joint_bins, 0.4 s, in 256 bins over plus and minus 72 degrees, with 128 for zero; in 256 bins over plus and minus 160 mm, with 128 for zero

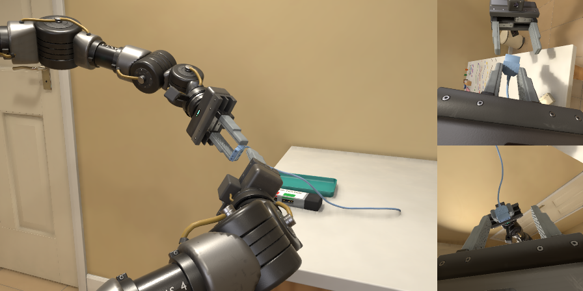R joints 38 36 -19 77 -53 30 -23, 652 -221 136, 42 91 7, -43 26 -87, 72. L joints 93 0 -113 54 -4 33 14, 677 -163 167, 8 -89 -44, -25 41 -88, 27. Torso joints 654. Camera 283 -799 377, 47 84 -27, 87 -49 1

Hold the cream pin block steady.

160 121 104 102 103 106 156 166 131 130 128 133 107 117 164 0 128
